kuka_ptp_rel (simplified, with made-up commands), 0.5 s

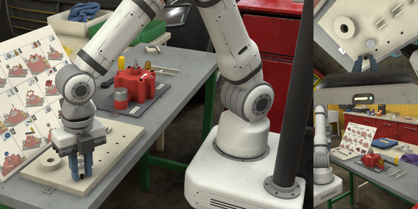R joints -52 22 112 0 45 84, 355 376 16, 1 1 -100, -53 -85 -1, 22. Torso joints 441. Camera -95 989 558, 35 -83 -44, -92 -40 1

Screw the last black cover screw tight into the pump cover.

PTP_REL {A1 0.01, A2 -0.46, A3 -0.31, A4 0.00, A5 0.79, A6 -0.01}
GRIP(0.0)
